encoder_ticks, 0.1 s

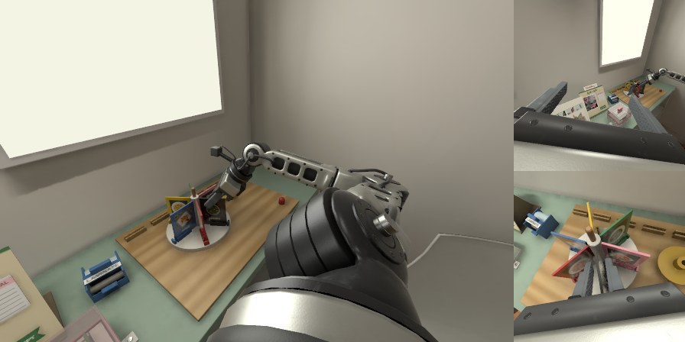R joints 128 122 -121 112 -90 60 -25, 360 -488 116, 64 20 -74, 29 -96 0, 22. L joints 19 58 46 135 -63 74 -11, 304 240 439, 60 -79 -11, -79 -57 -22, 110. Torso joints 333. Base. Head -70 28. Camera 70 -86 473, 29 -83 -47, -94 -33 0
3505,3432,667,3327,1026,2736,1761,22,2266,2704,2568,3584,1334,2887,1927,110,333,0,0,2048,1247,2370

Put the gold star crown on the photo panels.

3504,3430,673,3328,1028,2739,1763,22,2266,2704,2568,3584,1334,2887,1927,110,333,0,0,2048,1248,2370
